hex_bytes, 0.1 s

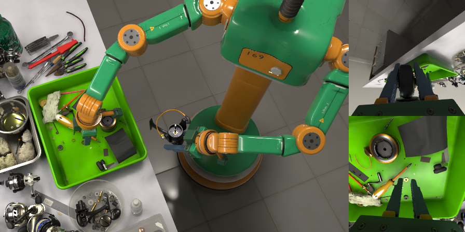R -190 1215 447, -16 99 -2, 19 1 -98, 19. L 67 1179 428, -61 74 28, -42 0 -91, 32. Camera 1261, 6 92 40, 100 -6 0

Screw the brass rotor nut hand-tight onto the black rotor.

7F67FF814800800800C328038047FF800800800FF1
